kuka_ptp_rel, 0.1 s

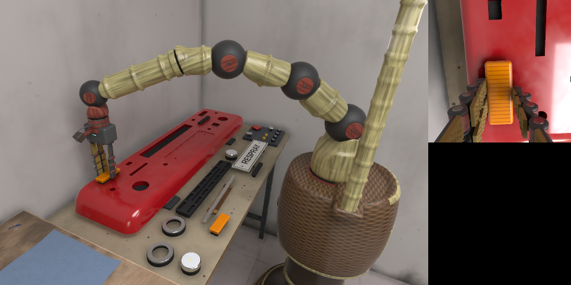R joints -27 52 12 46 0 69 117, 744 371 925, 0 0 -100, -100 -1 0, 33. Torso joints 192. Base. Camera 69 958 1471, 37 -81 -46, -90 -43 3

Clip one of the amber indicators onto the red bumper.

PTP_REL {A1 0.00, A2 0.16, A3 0.05, A4 -0.05, A5 0.00, A6 -0.17, A7 0.00}
GRIP(0.5)
